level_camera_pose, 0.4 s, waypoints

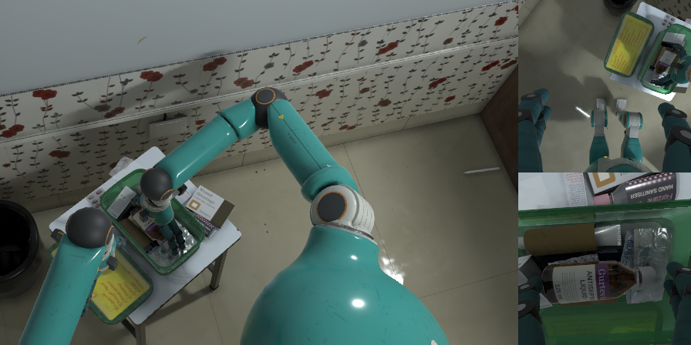R -38 1667 655, 0 100 -1, 69 -1 -72, 126, tips 0 -81 142, 12 80 143, -12 80 143. L -130 1343 424, 0 100 0, 46 0 89, 126, tips 0 75 145, 12 -74 147, -12 -74 147. Camera 2189, 11 89 44, 99 -13 0
R491917414500600499569499428126t500500500i500500500m500500500 L468836356500600500546500589126t500500500i500500500m500500500

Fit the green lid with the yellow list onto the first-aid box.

R487900411499600499558500419126t500489492i500511492m500512492
